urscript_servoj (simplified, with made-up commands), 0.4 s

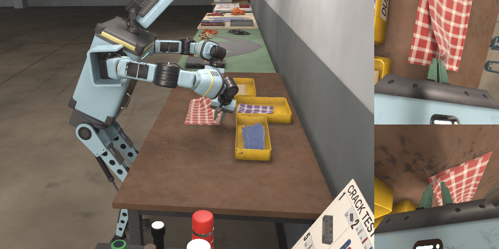R joints 118 36 -110 74 -53 71 120, 553 -185 31, -23 41 -88, -97 -1 25, 21. L joints 106 41 -81 97 105 -80 -35, 496 132 87, -16 -40 -90, -98 1 17, 2. Torso joints 416. Base. Camera 617 -1960 701, -11 92 -37, 99 12 -1
right: servoj([2.0638, 0.6250, -1.9170, 1.2990, -0.9334, 1.2464, 2.0985])
right: rq_move(207)
left: servoj([1.8544, 0.7210, -1.4163, 1.6880, 1.8350, -1.3895, -0.6115])
left: rq_move(251)
set_torso([0.416])
set_base([0.000, 0.000, 0.0000])

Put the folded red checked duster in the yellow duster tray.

right: servoj([2.1362, 0.5278, -1.9271, 1.2890, -1.0331, 1.2708, 1.9927])
right: rq_move(190)
left: servoj([1.8541, 0.7195, -1.4160, 1.6853, 1.8359, -1.3900, -0.6126])
left: rq_move(255)
